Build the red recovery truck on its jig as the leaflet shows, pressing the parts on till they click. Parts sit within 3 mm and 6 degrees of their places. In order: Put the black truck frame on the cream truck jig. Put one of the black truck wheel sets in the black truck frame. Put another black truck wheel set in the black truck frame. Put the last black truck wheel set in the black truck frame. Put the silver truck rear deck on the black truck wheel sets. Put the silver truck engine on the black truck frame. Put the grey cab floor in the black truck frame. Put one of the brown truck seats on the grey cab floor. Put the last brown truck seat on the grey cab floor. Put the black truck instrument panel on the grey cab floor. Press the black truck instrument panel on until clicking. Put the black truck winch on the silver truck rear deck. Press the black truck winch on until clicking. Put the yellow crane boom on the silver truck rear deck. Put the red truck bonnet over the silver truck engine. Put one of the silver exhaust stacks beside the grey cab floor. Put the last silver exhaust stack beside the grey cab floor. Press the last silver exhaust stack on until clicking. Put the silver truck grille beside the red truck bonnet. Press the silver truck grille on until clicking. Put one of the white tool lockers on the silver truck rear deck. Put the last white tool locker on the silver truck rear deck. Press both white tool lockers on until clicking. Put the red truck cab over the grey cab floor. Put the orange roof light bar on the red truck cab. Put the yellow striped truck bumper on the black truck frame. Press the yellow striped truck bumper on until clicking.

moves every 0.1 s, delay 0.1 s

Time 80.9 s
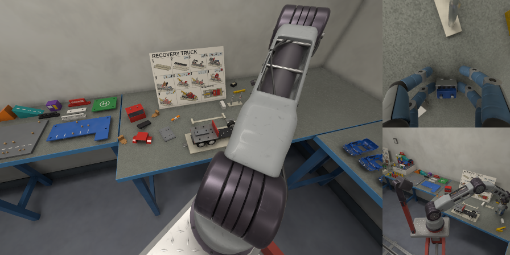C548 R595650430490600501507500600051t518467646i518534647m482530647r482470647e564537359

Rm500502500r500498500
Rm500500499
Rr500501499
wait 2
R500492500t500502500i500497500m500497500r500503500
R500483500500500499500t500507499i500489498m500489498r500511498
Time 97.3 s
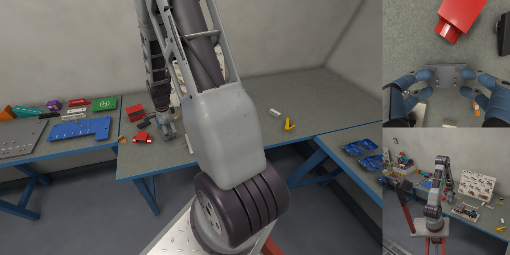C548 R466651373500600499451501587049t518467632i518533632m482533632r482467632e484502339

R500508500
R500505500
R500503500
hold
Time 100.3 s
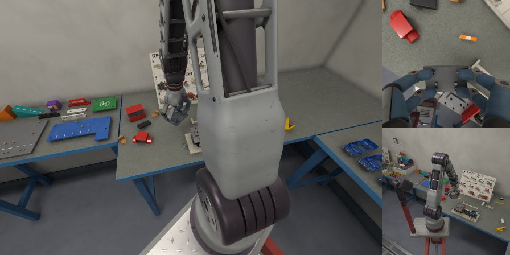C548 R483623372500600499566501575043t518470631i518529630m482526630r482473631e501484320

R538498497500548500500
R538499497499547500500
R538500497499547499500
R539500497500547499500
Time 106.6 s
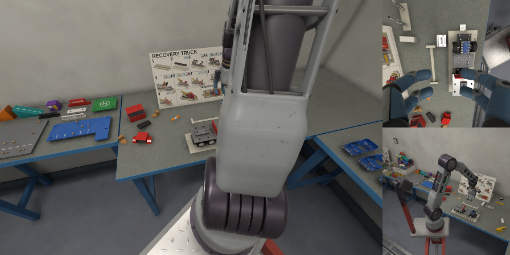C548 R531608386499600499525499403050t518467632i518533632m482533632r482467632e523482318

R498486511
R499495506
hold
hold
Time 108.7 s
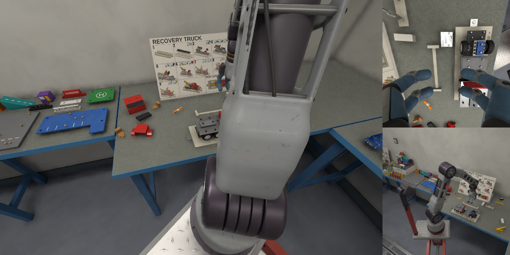C548 R535604385499600499525499403050t518467632i518533632m482533632r482467632e524481315

R501522500e497521501
R501519500e497520499
R500514499e497518497
hold
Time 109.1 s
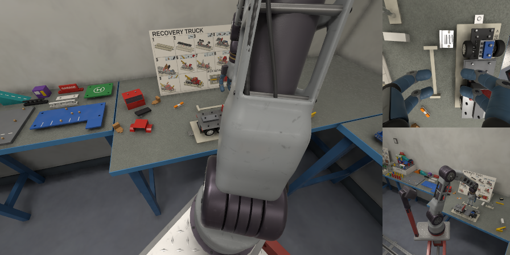C548 R537604383499600499525499403050t518467632i518533632m482533632r482467632e524480313

hold
R501500500
hold
hold
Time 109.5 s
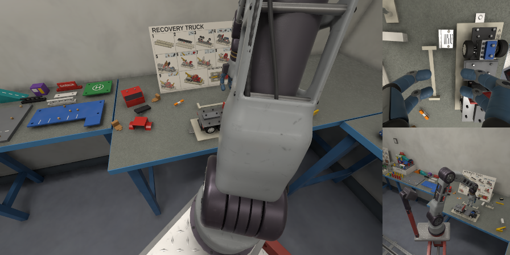C548 R537602383499600499525499403050t518467632i518533632m482533632r482467632e524479312

hold
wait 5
B497496500
B491486500
B483471499
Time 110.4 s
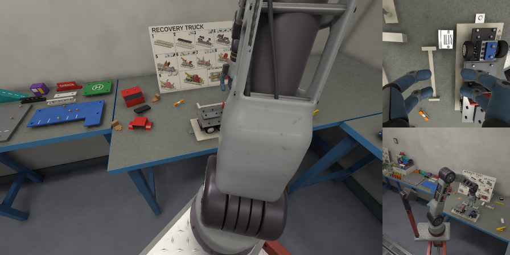C548 R537603383499600499525499403050t518467632i518533632m482533632r482467632e524480312

B477461498
B476460498
B481469498
B490483499
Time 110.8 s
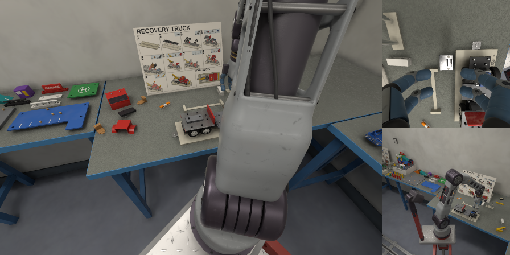C548 R537603383499600499525499403050t518467632i518533632m482533632r482467632e522480311

hold
hold
hold
hold
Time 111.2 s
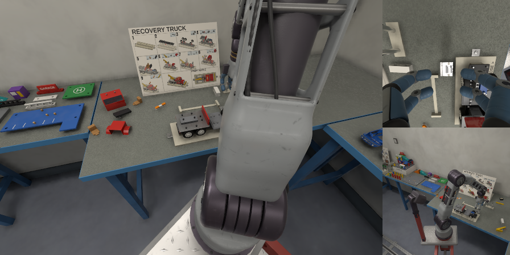C548 R537603383499600499525499403050t518467632i518533632m482533632r482467632e525480312

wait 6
Rt500498502i500502502m500502502r500498502
Rt500490509i500511509m500511509r500489509
Rt500478514i500525514m500525514r500475514
Rt500469513i500533513m500533513r500467513
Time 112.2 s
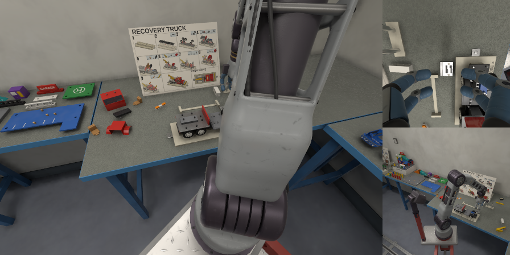C548 R537603383499600499525499403056t518464635i518536635m482536635r482464635e524480312

Rt500473507i500529506m500529506r500471506
Rt500481501i500518501m500517501r500482501
Rt500490499
Ri500502500m500502500
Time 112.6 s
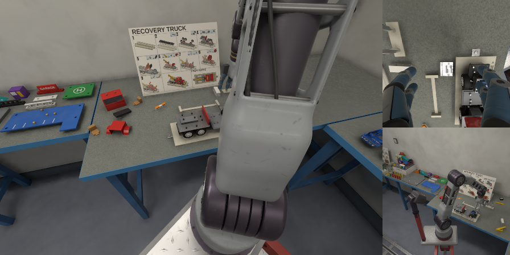C548 R537603383499600499525499403125t518431648i518572647m482572647r482428647e524480312

hold
hold
R498492500500499500500t500507500i500496500m500496500r500504500
R494484499500497500500t500510500i500493500m500493500r500507500
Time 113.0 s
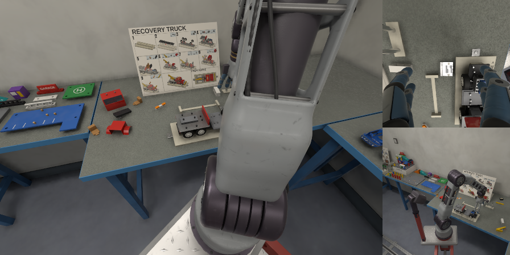C548 R537603383499600499525499403126t518426646i518574646m482574647r482426647e524480312

R483476496501493501500t500512500i500490500m500490500r500510500
R471476494502489502500t500509500i500490500m500490500r500510500
R458478491503484502500t500507500i500489500m500489500r500510500
R449484489503481502500t500505500i500489500m500489500r500510500
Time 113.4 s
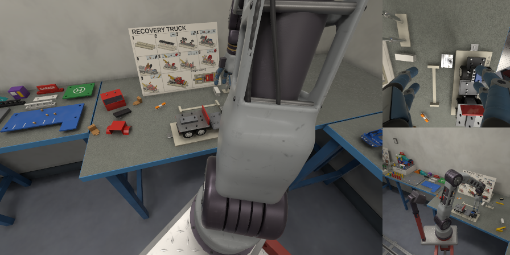C548 R531595382498600501533501406109t518439647i518564647m482564647r482436647e522477305

R443489487504478503500t500504500i500489500m500489500r500510500
R442493487504477503500t500505500i500489500m500489500r500510500
R442495486505476503500t500506500i500489500m500489500r500510500
R441497487505475503500t500507500i500488500m500489500r500510500
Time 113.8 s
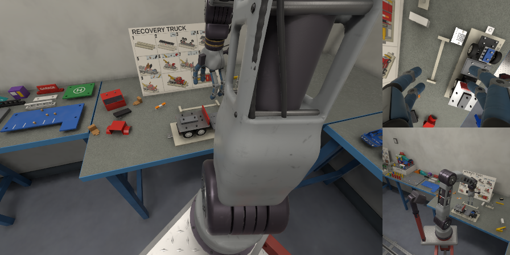C548 R509590377495600505559507419090t518445647i518551647m482551647r482448647e516474296

R441498486506475503500t500508500i500488500m500489500r500511500
R440500487506474502500t500508500i500488500m500489500r500511500
R441500486507473502500t500508500i500488500m500488500r500511500
R441500487507473502500t500508500i500488500m500488500r500511500
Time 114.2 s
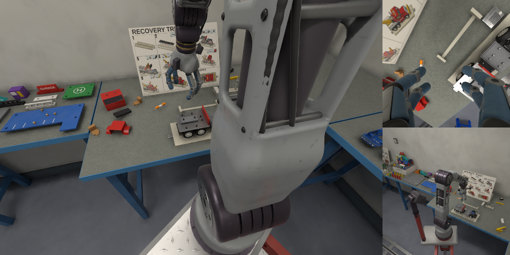C548 R486588372490599510582514445067t518454647i518537647m482538647r482460647e512473290

R441499487508473502500t500509500i500495500m500494500r500511500
R440501487508473501500t500510500i500495500m500495500r500506500
R441501487508473500500t500511500r500505500
R441501487508474500500t500501499i500497499m500497499r500503499
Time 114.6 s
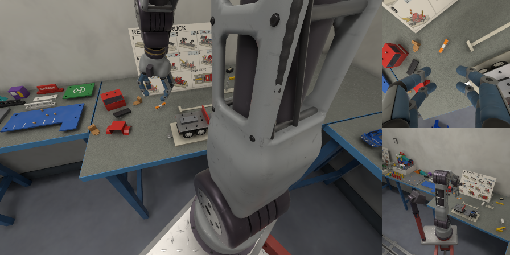C548 R462588367484598516596519481047t518465647i518528647m482528647r482472647e509473289

R440502487509474500500t500505499i500491498m500490498r500510498
R440503487510474500500t500502500i500499500m500499500r500501500
R441505487509475499500t500504500r500499500
R441506487509476499500t500501500i500501500m500501500r500499500
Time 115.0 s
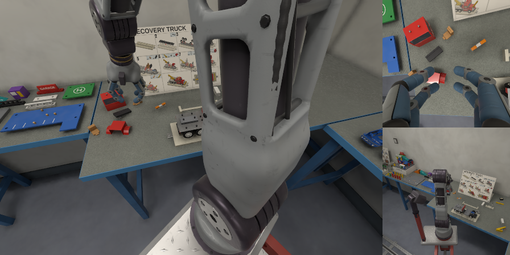C548 R438589362479596521597517519034t518471646i518522646m482522646r482478646e502474291

R441510487509477499500t500502500i500502500m500502500r500498500
R443513487510478499500t500502500
R447522488509479498500
R452529489508481498500
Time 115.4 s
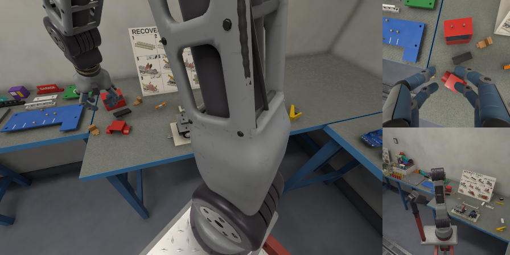C548 R415593357474593525586510551034t518474646i518524646m482524646r482475646e490477294

R463536492507484498500
R475536494506487499500
R486530498504492500500
R492522501
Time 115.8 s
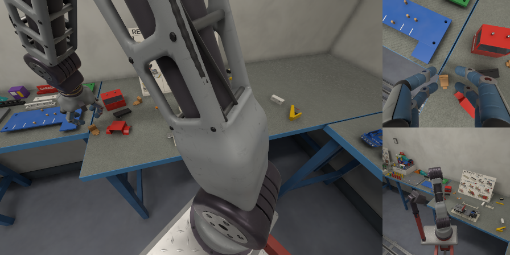C548 R399605353471592528572501570034t518474646i518525646m482525646r482475646e476484299

R497512502501499500500
hold
hold
hold
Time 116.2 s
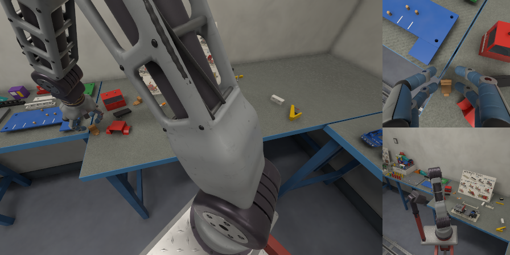C548 R397611354471591529569499572034t518474646i518525646m482525646r482475646e471486301

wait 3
R500502500
R499504500500499500500
R498508500
R498509501
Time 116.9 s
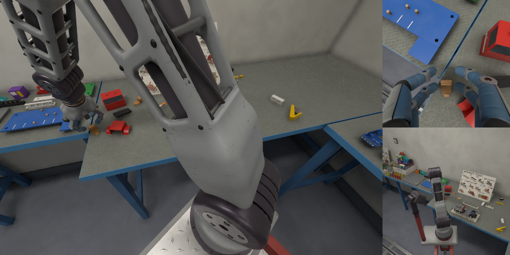C548 R397612354470591529569499573034t518474646i518525646m482525646r482475646e471487301

R498509502
R499508502
R499506501
hold
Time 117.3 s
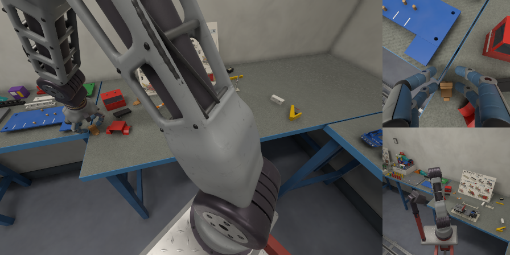C548 R396616354470591529568499573034t518474646i518525646m482525646r482475646e469488303

hold
R500500500
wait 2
Rm500496501r500504501
hold
Rm500495501r500505501
Rm500494500r500506500
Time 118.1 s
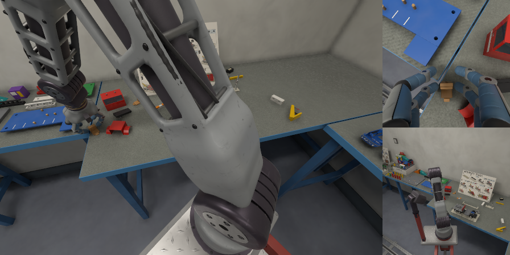C548 R396616354470591529569499573034t518474646i518525646m482523647r482477647e468489303

Rm500493499r500507499
Rm500494499r500506499
Rm500492498r500508498
hold
Rm500491497r500509497
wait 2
R498501503494500494500m500491497r500509497
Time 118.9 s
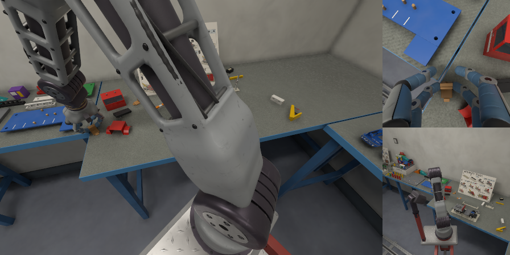C548 R396616354470591529569499573034t518474646i518525646m482519648r482481647e468489303

R496501505489500488500
R493502505484500484500
R493502504484500483500
R494503505487500487500
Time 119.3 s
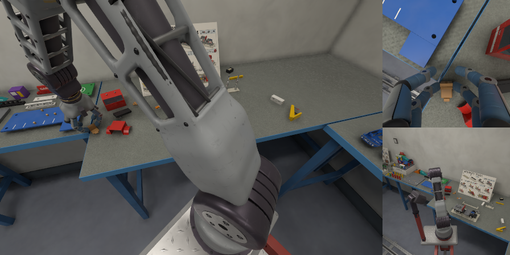C548 R395617355486598514569500573034t518474646i518525646m482519647r482481647e464492307

R496502504
R497502504498500498500
R497503503
R496503503
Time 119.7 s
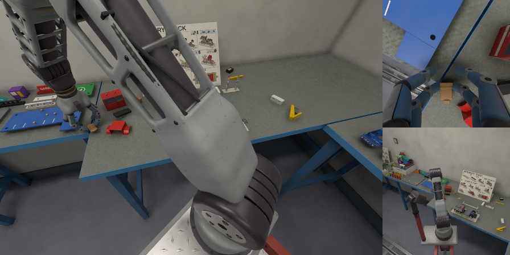C548 R393618357495600505568500573034t518474646i518525646m482519647r482481647e459497312

R497503503
R497504503
R497504503
R497504502
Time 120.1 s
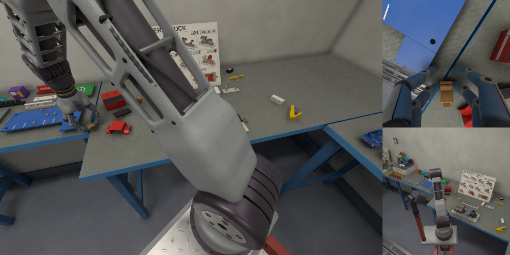C548 R392618358495600505568500573034t518474646i518525646m482519647r482481647e458499313

R498503502
R499502501
hold
hold
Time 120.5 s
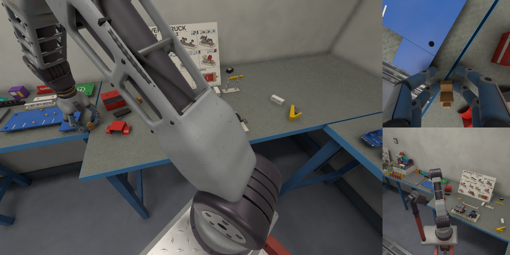C548 R391619359495600505568500573034t518475646i518525646m482519647r482481647e457500313

Rm500505500r500495500
hold
Rm500504499r500496499
Rm500504500r500495500
